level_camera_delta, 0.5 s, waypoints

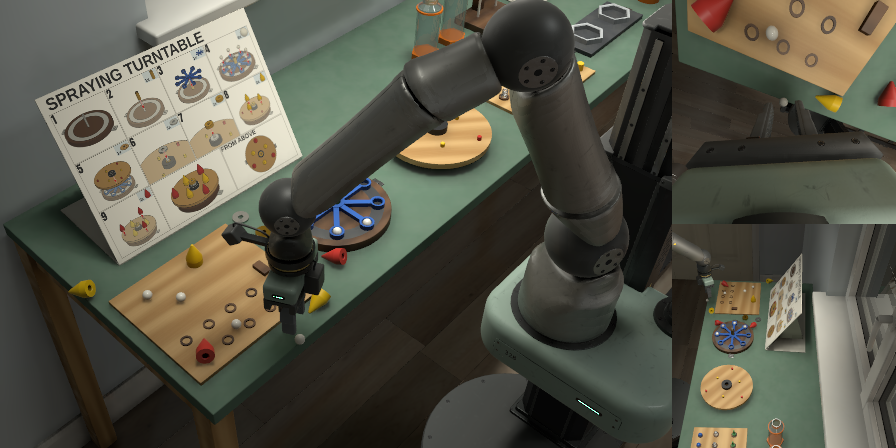R -58 920 756, 0 100 0, 27 0 96, 31. Camera 978, 0 69 72, 100 -1 0

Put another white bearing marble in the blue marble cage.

R509541496500500500499
